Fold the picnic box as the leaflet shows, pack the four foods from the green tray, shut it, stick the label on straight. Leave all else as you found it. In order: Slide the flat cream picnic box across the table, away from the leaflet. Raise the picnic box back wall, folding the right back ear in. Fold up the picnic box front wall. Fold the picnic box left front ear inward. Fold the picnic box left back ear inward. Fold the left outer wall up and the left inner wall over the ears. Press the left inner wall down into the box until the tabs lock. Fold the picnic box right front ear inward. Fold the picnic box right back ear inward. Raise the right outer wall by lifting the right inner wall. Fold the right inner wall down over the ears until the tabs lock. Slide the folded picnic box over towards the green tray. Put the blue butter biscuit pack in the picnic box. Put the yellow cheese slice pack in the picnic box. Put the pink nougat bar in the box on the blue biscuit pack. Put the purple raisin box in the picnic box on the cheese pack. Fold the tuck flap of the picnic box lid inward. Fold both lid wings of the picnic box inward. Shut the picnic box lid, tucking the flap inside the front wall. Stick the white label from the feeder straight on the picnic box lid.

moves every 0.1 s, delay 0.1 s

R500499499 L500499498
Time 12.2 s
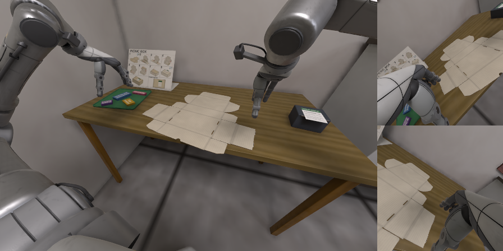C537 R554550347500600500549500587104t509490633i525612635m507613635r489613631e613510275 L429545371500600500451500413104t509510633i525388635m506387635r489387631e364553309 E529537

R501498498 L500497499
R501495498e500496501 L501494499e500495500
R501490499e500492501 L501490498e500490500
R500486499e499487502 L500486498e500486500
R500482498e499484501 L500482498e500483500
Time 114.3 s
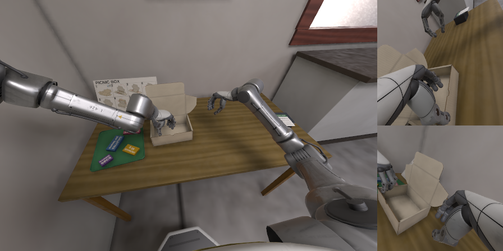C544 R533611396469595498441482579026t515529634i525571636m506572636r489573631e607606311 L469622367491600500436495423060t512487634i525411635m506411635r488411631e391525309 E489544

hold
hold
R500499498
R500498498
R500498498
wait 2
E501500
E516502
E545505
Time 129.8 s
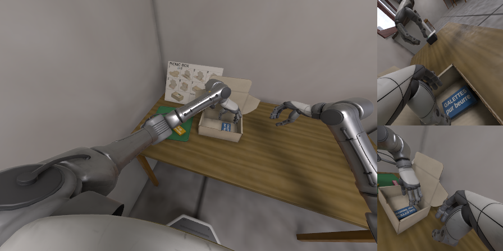C547 R605610361472595513484482597026t515529634i525571636m506572636r489573631e631605251 L556633387503599512403500523071t511493634i525406636m506406635r488405631e464600337 E517547

L451489502497484499500t500492500i500503500m500502500
L444497502497481500500t500499500i500502500m500501500
L443499501497481500500i500501500
L443500501497481500500
L444500501497480500500
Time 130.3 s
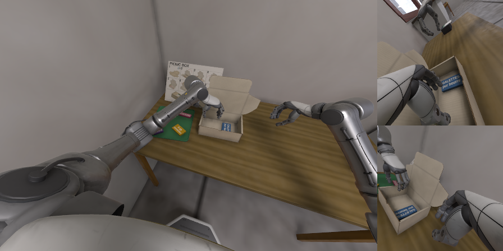C547 R606610361472595513484482597026t515529634i525571636m506572636r489573631e631605251 L529628388501600509400502491066t512490634i525408635m506408636r488407631e442609334 E517547

L444502501497480500500
L445506501497481500500
L447512499497481500500e470517477
L450518497497481500500
L454523496497481500500
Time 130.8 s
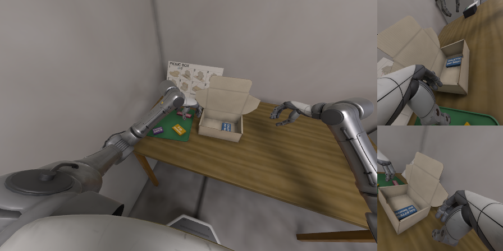C547 R606610361472595513484482597026t515529634i525571636m506572636r489573631e631605251 L500631388500600504411502455066t512490634i525408635m506408636r488407631e422617323 E517547

L459524496498483500500
L469520496499487500500
L480513497499492500500
L491506498499496501500
hold
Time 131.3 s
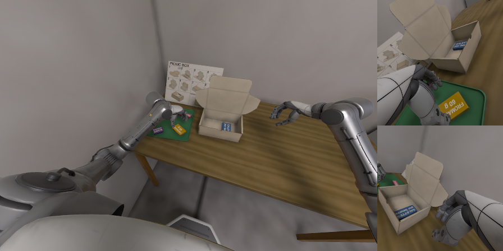C547 R606610361472595513484482597026t515529634i525571636m506572636r489573631e632605252 L483641386500600500424500435066t512490634i525408635m506408636r488407631e411625310 E517547

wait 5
L500499499
hold
hold
hold
L500505499
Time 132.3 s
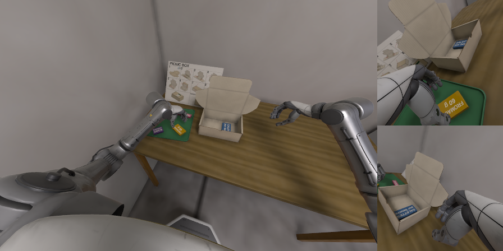C547 R606610361472595513484482597026t515529634i525571636m506572636r489573631e631605252 L483641386499600500424500435066t512490634i525408635m506408636r488407631e411625310 E517547

L500512499
L500518499
L499522499
L499522499
L499518499
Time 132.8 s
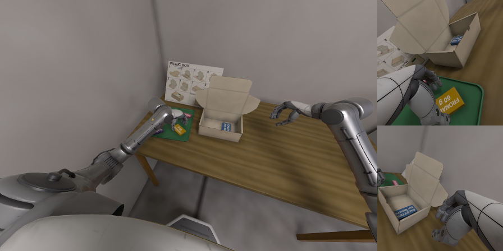C547 R606610361472595513484482597026t515529634i525571636m506572636r489573631e631605252 L483650386499600500424499435066t512490634i525408635m506408636r488407631e411627307 E517547

L500513499
L500508499
hold
L499500499
Lt500499500i500502500m500502500r500502500
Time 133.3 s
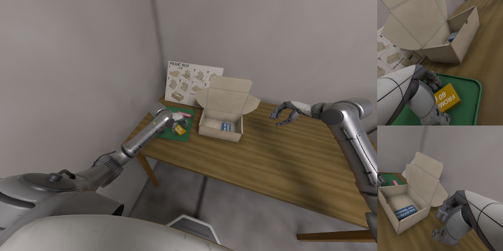C547 R606610361472595513484482597026t515529634i525571636m506572636r489573631e631605252 L483655386499600500424500435066t512490634i525408635m506408636r488407631e412629305 E517547

Lt501496500i500506500m500505500r500505500
Lr500505500
Lt501496500i500505500m500505500r500505500
Lt501496500i500505500m500505500r500505500
Lt501496500i500505500m501505500r500505500
Lt501496500i500505500m501505500r500505500
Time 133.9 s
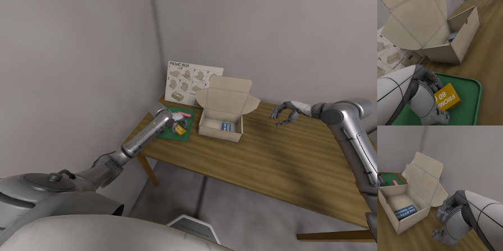C547 R606610361472595513484482597026t515529634i525571636m506572636r489573631e631605252 L483655386499600500424500435054t513485634i525415635m506415636r488414631e412629305 E517547

Lt500501500i500499500m500505500r500505500
Lt500497500i500501500m500501500r500506500
Lt501489499i500505500m500501499r500504500
Lt501481498i499509499m500503499r500502500
Lt501481497i499508499m500504499
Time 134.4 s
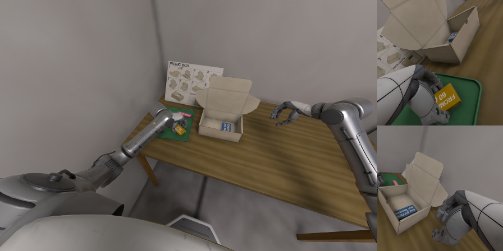C547 R606610361472595513484482597026t515529634i525571636m506572636r489573631e631605252 L483655386499600500424500435050t513484634i525418635m507418636r488420632e412629305 E517547

Lt502480497i499510498m500506499r500503499
L499494499t501481497
L499488499t501481497
L500480499t501481497
L500475499t501481497
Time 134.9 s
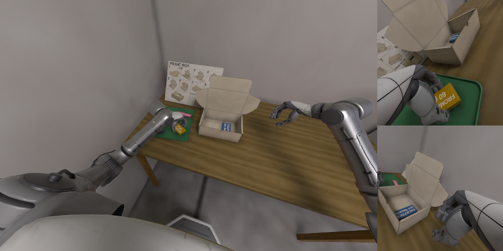C547 R606610361472595513484482597026t515529634i525571636m506572636r489573631e631605252 L483652386499600500424500435048t513483634i525419635m507419636r488419631e411628306 E517547

L499478499t501481497
L500485500t501481497e504497506
L500492500t501481497
Lt501481497
Lt501481497
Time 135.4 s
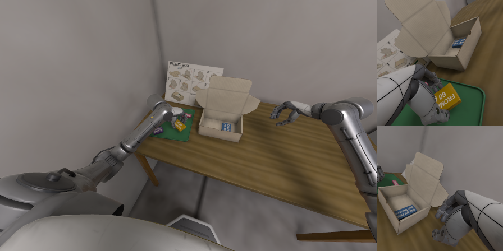C547 R606610361472595513484482597026t515529634i525571636m506572636r489573631e631605252 L484644386500600500424500435048t513483634i525419635m507419636r488419631e412626309 E517547

L499499499t501481497
L500498499t501481497
L505495500500502500500t501481497
L512490501500505500500t501481497
L523482503500510500500t501481497
L533476505500514499500t501481497
L539474506500517499500t501481497
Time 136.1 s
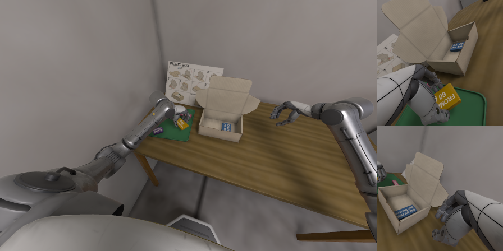C547 R606610361472595513484482597026t515529634i525571636m506572636r489573631e632605252 L489640387499600500419500441048t513483634i525419635m507419636r488419631e415623314 E517547

L543475505500518500500t501481497
L546480504500518500500t501481497
L547486503500517499500t501481497
L548491502501517499500t501481497
L548494501501517499500t501481497
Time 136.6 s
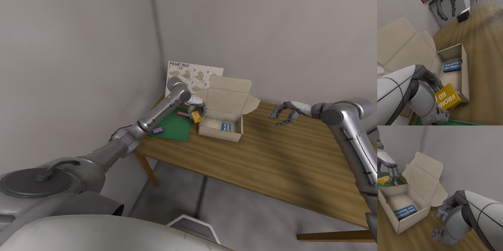C547 R606610361472595513484482597026t515529634i525571636m506572636r489573631e631605251 L513629390499600500404499471048t513483634i525419635m507419636r488419631e430612330 E517547

L544500501500516499500t501481497
L537506502500514499500t501481497
L526515502500510499500t501481497
L516523502501507499500t501481497
L506531502t500481497
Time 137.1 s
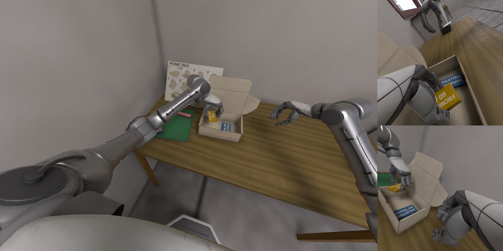C547 R605610361472595513484482597026t515529634i525571636m506572636r489573631e631605251 L535632391500600499400500498048t513483634i525419635m507419636r488419631e448604337 E517547

L499537502500501500500t500481497
L496537501t500481497
L496533501t500481497
L497525500t500481497
L498515499t500486498i500507499m500504499r500502500
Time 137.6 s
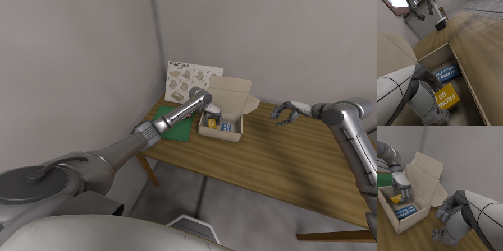C547 R606610361472595513484482597026t515529634i525571636m506572636r489573631e631605251 L537651393500600499400500501048t513483634i525419635m507419636r488419631e451608334 E517547

L498506499t500495500i500502500m500501500r500501500
Lt500501500i500499500m500499500r500499500
L499499499
Li500499500m500499500r500499500
L499499499t500501500i500499500m500499500r500499500
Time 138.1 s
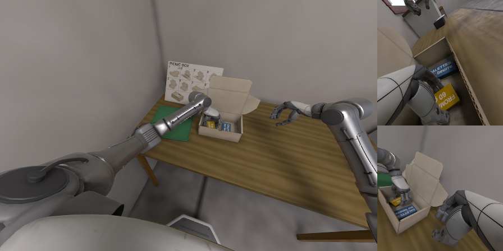C547 R606610361472595513484482597026t515529634i525571636m506572636r489573631e631605251 L536655393500600500400500501051t513485634i525418635m507418636r488418632e452610333 E517547

Lt500502500i500497500m500497500r500497500
Lt499506500i500494500m500493500r500492500
Li500492500m500492500r500491500
hold
Lt500501500
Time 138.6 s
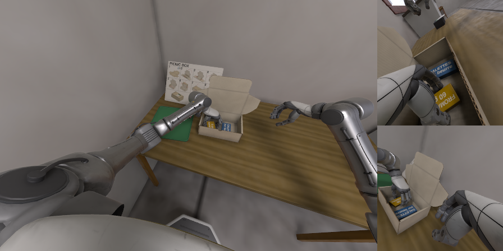C547 R606610361472595513484482597026t515529634i525571636m506572636r489573631e631605251 L536655393500600500400500501063t512490634i525411636m507411636r488411632e452610333 E517547

hold
Lt500499500
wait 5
L498499500
hold
hold
hold
L499490499
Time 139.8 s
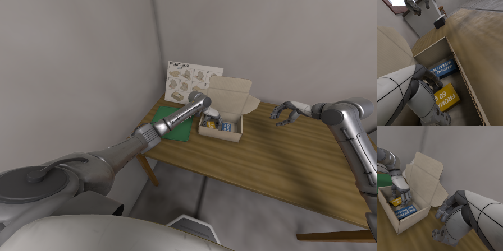C547 R606610361472595513484482597026t515529634i525571636m506572636r489573631e631605251 L536655393500600500400500501066t512490634i525408635m507408636r488408632e451609333 E517547

L499479499
L498463499
L497450498
L491450499500497500500
L484459499500493500500i500502500m500502500r500502500e489495504
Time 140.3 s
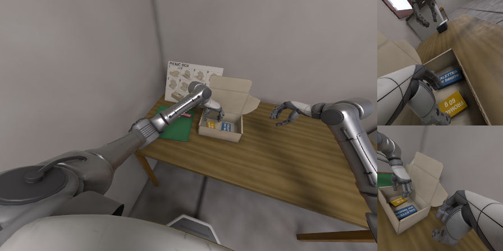C547 R606610361472595513484482597026t515529634i525571636m506572636r489573631e631605251 L535638393500600500400500501066t512490634i525408635m507408636r488408632e449606336 E517547

L474474498500488500500t501496500i500505500m500505500r500505500
L466486497500485500500t501493500m500505500
L460494498499483500500t501496500i500505500m500506500r500505500
L458498498499482500500t501497500i500505500m500505500r500505500
L459500499500482500500t501496500
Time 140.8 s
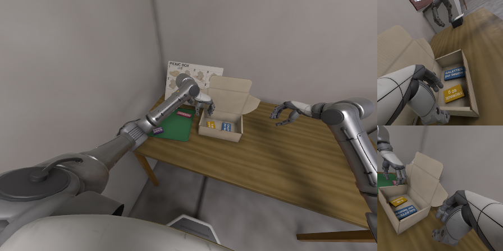C547 R606610361472595513484482597026t515529634i525571636m506572636r489573631e631605251 L521628392500600501402500478055t513485634i525414636m507414636r488413632e437609334 E517547

L462500501500482500500t500500499i500501500
L466502505500481500500t500495499i500503499m500502499
L470504509500481501500t500498500i500501500m500500499
L475506515500482501500
L480508519500482500500m500499500
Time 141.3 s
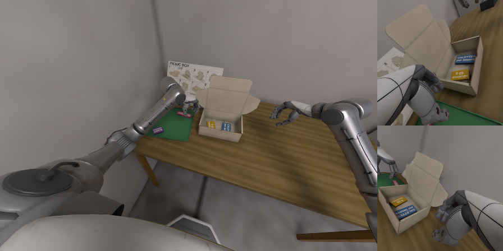C547 R606610361472595513484482597026t515529634i525571636m506572636r489573631e631605252 L501629396500600501418500442046t514480634i525418635m507418635r488417632e424615326 E517547

L484511524500482500500
L488512528500482501500
L491513531500481501500
L493514532501481500500
L493514531501482500500
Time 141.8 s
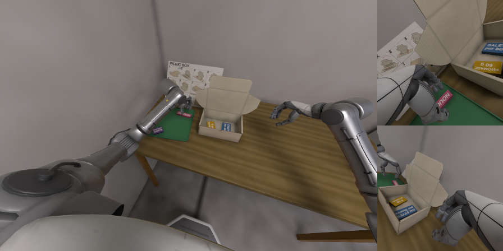C547 R606610361472595513484482597026t515529634i525571636m506572636r489573631e631605252 L493636411500600499443499418047t513481634i525418635m507417635r488417632e427616326 E517547

L493512529501484500500
L495508521502488501500
L497505513501493501500
L499502506501497500500
hold
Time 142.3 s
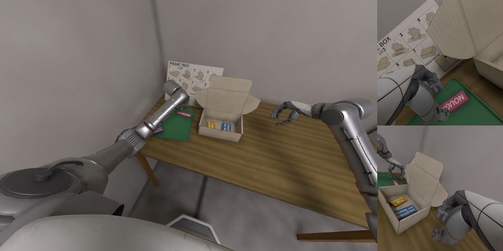C547 R606610361472595513484482597026t515529634i525571636m506572636r489573631e631605251 L490641423500600499463499407047t513481634i525418636m507417635r488417632e434615329 E517547

hold
hold
L499504499m500501500
L499511499
L499518500
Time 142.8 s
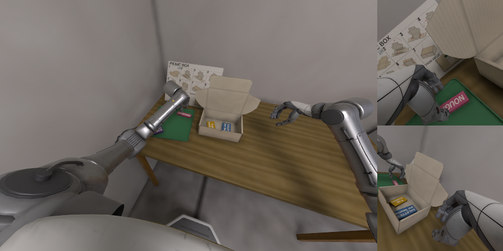C547 R606610361472595513484482597026t515529634i525571636m506572636r489573631e631605251 L490643423500600500463500407046t513481634i525418635m507418635r488417632e435615328 E517547

L499522500500501500500
L499523499
L499519499
L499513499
L499507499
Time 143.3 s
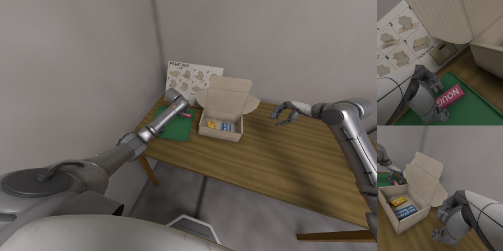C547 R606610361472595513484482597026t515529634i525571636m506572636r489573631e631605251 L490654423500600500463500407046t513481634i525418636m507418635r488417632e435618326 E517547

L500503499
hold
hold
Lt500498500i500502500m500501500r500502500
Lt501495500i500505500m500504500r500506500
Li500505500
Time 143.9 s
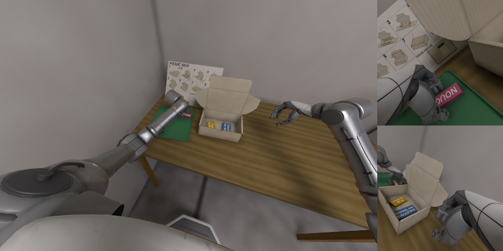C547 R606610361472595513484482597026t515529634i525571636m506572636r489573631e631605251 L491656423500600500463500407044t514479634i525419635m507419635r488418632e436618325 E517547

Lt501496500i500505500m500504500r500506500
Lt501496500i500505500m500504500r500506500
Lt501496500i500505500m500504500r500506500
Lt501496500i500505500m500504500r500506500
L499499499t501496500i500505500m500504500r500506500
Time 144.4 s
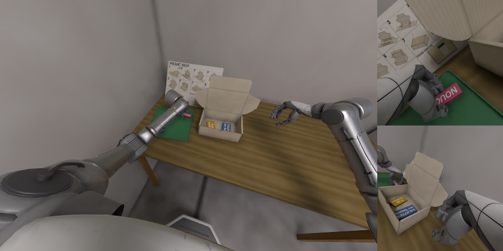C547 R606610361472595513484482597026t515529634i525571636m506572636r489573631e631605251 L490656423500600500463500407030t515473634i525428636m507426635r488428632e436618325 E517547

Lt500501500i500501500m500504501r500501500
Lm500504501
Lm500505500
Lt501495499i500503499m500501499r500502499
Lt501487497i499507498m500502498
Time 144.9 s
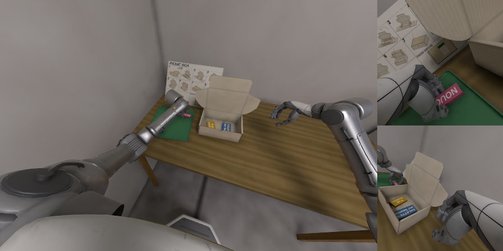C547 R606610361472595513484482597026t515529634i525571636m506572636r489573631e631605251 L490655423500600500463500407028t514475634i525429636m507431636r488430632e436618325 E517547

Lt502481496i499509498m500503498r500503499
L499498499t502481495i499510497m499505498
L499494499t501483495
L499488499t501483496
L500480499t501483496
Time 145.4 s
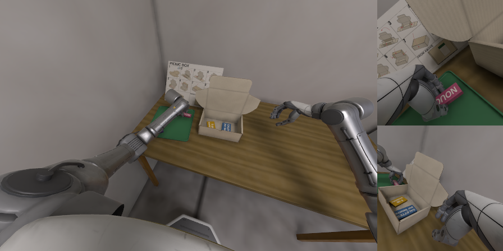C547 R606610361472595513484482597026t515529634i525571636m506572636r489573631e631605251 L490654423500600500463500407025t515471634i525431635m506431635r488431631e435618325 E517547

L500475499t501483495
L499478499t501483495
L499485499t501483495
L499492500t501483496
Lt501483496
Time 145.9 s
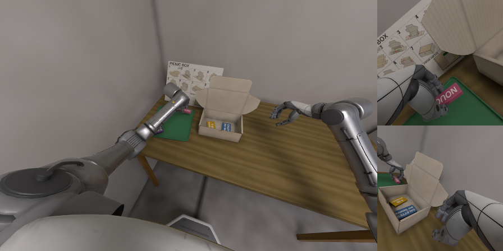C547 R606610361472595513484482597026t515529634i525571636m506572636r489573631e631605251 L490644423500600500463500407025t515471634i525431635m506431635r488431631e435616328 E517547

Lt501483496
Lt501483495
L500498498t501483495
L501495492500503500500t500483495
L502491483500506500500t500483496
L504484471500511500500t500483496
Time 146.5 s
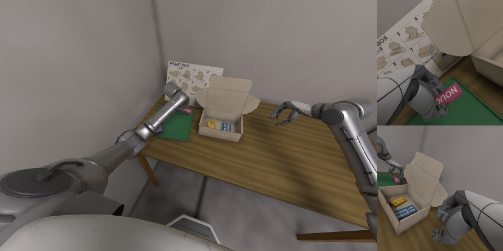C547 R606610361472595513484482597026t515529634i525571636m506572636r489573631e631605251 L491643421500600500460500408025t515472634i525431635m506431635r488431631e434616327 E517547

L507480460500516500500t500483496
L510477455500518500500t500483495
L512477454499519500500t500483495
L518480459499520500500t500483495
L525483466499520500500t500483496
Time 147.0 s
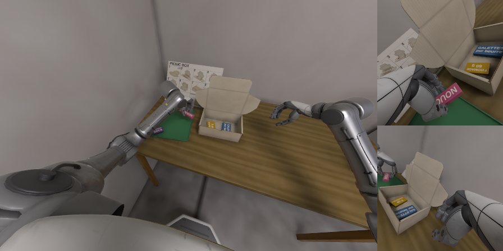C547 R606610361472595513484482597026t515529634i525571636m506572636r489573631e631605252 L495633402499600501437501422025t515472634i525431635m506431635r488431631e426619323 E517547

L533487474498520500500t500483496
L540490481498520500500t500483496m501504499
L546494487499520499500t500483495
L551496492500519499500t500483495
L553497495500519499500t500483495r501503499
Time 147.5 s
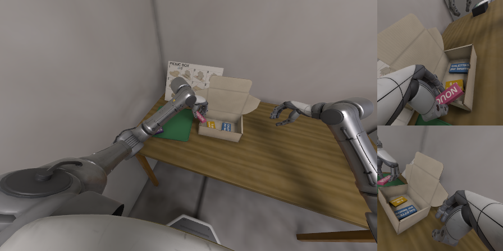C547 R606610361472595513484482597026t515529634i525571636m506572636r489573631e631605252 L517627389500600500411500454025t515472634i525431635m507431635r488431631e432615328 E517547

L555498495500520499500t500483495
L555498496500519499500t499483495r500503499
L553499496500519500500t499483495
L548504496500517500500t499483495
L540510497500514499500t499483496
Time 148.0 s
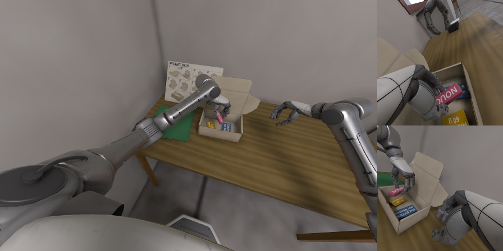C547 R606610361472595513484482597026t515529634i525571636m506572636r489573631e631605251 L547628387499600500401499489025t515472634i525431635m507431635r488431631e453605336 E517547

L529521498500509498500t499483496
L518530498501505499500t499483496
L510536499t500483495
L505537500t499483495
L501530500500500499500t499483495
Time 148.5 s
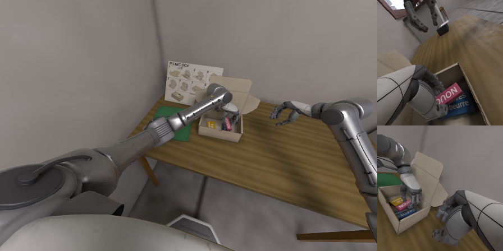C547 R605610361472595513484482597026t515529634i525571636m506572636r489573631e631605251 L559643386499600500400499501025t515472634i525431635m507431635r488431631e467602335 E517547

L499521499t499487497i499507498m499503499r500502499
L499511499t500496499i500502499m500501499r500501500
L499503499t500501500i500499500m500499500r500499500
hold
Li500499500m500499500r500499500
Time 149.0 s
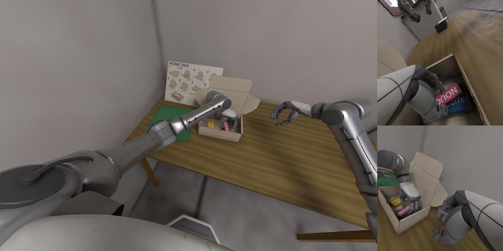C547 R605610361472595513484482597026t515529634i525571636m506572636r489573631e631605251 L560651386500600500400500501028t515474634i525430635m507430635r488430631e468605333 E517547

Lt500500499i500499500m500499500r500499500
Lt500502500i500497500m500497500r500497500
Lt499506500i500493500m500492500r500492500
Lt499507500i500491500m500491500r500490500
Lt499504500
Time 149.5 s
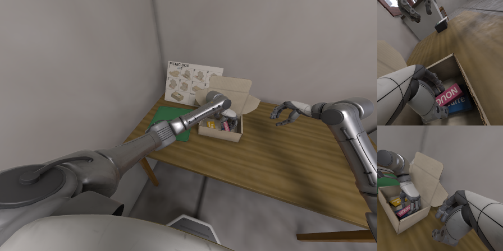C547 R605610361472595513484482597026t515529634i525571636m506572636r489573631e631605251 L560651386500600500400500501038t514478634i526424635m507423635r488424631e468605333 E517547

Lt500501500i499497500r500496500
L498493499
L498484499
L498468499
L497454500500499500500i500499500m499499500e494481514
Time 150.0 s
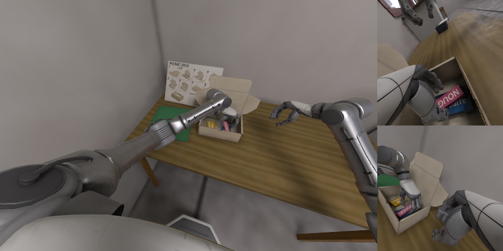C547 R605610361472595513484482597026t515529634i525571636m506572636r489573631e631605251 L560646386500600500400500501045t514480634i525419635m507419635r488418631e468604333 E517547

L490454500500496500500t499504500i500496500m499496500r500496500e486482515
L481465501500492500500t499507500i500493500m500493500r500493500e480492510
L471480502500487500500
L464492503499483500500
L460498503499482500500t500501500
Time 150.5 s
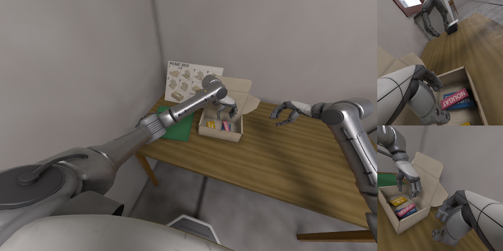C547 R605610361472595513484482597026t515529634i525571636m506572636r489573631e631605251 L550628387500600501401500486058t513486634i525412635m507412635r488412631e457600338 E517547

L459500503500482500500
L459500503500481500500
L460500504500481500500
L460500504500482501500
L460500503499482501500
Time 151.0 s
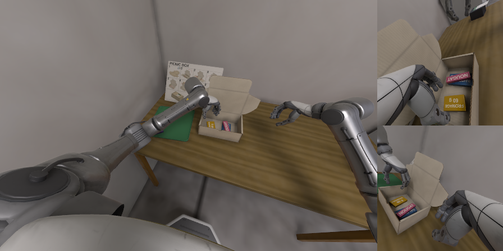C547 R606610361472595513484482597026t515529634i525571636m506572636r489573631e631605251 L529628390500600501412501452059t512487634i525412635m507412635r488411631e440610333 E517547

L459500503499481500500
L460500503500481500500
L460500503500482501500
L462501502500482501500
L463502501500481501500
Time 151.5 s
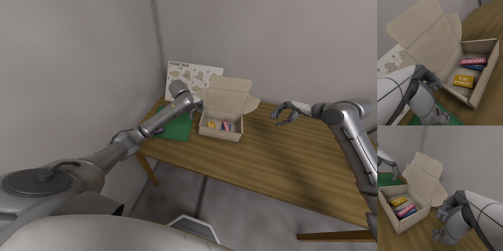C547 R606610361472595513484482597026t515529634i525571636m506572636r489573631e631605252 L507628392500600500435500424059t512487634i525412635m507412635r488411631e428616327 E517547

L464504499500481500500
L465505498500482500500
L465506497500482501500
L466507496500481501500
L468508495500481501500
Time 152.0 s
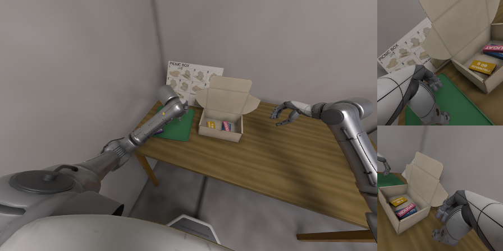C547 R606610361472595513484482597026t515529634i525571636m506572636r489573631e631605252 L488631392500600501466501406059t512487634i525412635m507412635r488411631e419621318 E517547

L468509494500482501500
L468509494499482501500
L468509494499482501500
L468509494500481501500
L468509494500481501500
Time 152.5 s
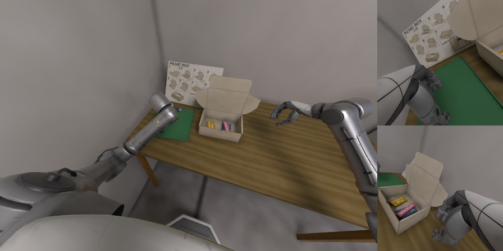C547 R606610361472595513484482597026t515529634i525571636m506572636r489573631e631605252 L470636389500600500501500400059t512487634i525412635m507412635r488411631e415627310 E517547

L468509494500481500500
L469509494500482500500
L470509494499483501500
L477506496500487501500
L485504497500491501500
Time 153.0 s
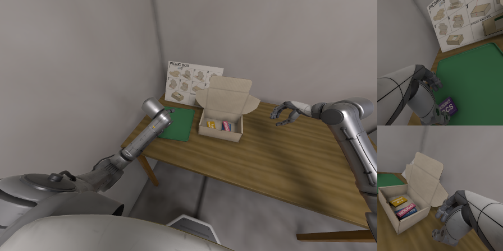C547 R606610362472595513484482597026t515529634i525571636m506572636r489573631e631605252 L453641386500600500534500406059t512487634i525412635m507412635r488411631e413631302 E517547

L492502498500495501500
hold
hold
hold
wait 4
L500505499i500499500m500499500r500499500
